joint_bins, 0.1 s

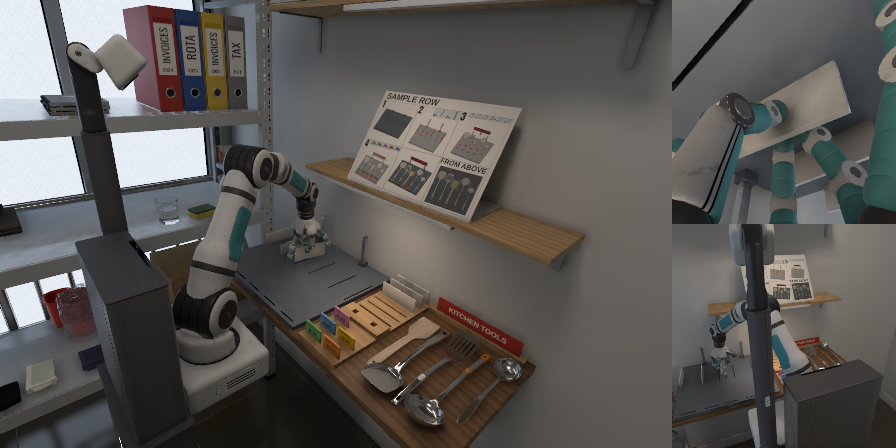R joints -29 29 92 3 51 -57, 584 302 65, 10 9 -99, 9 99 10, 2, tips 0 -9 145, 90 -29 145, 6 7 147, -6 7 146, -90 -29 145. Torso joints 609. Base. Camera -200 -707 748, 62 67 -41, 75 -66 6

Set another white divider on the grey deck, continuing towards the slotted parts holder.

126 132 123 128 129 126 0 128 128 128 128 128 128 128 128 128 128 128 128 128 128 128 128 128 128 128
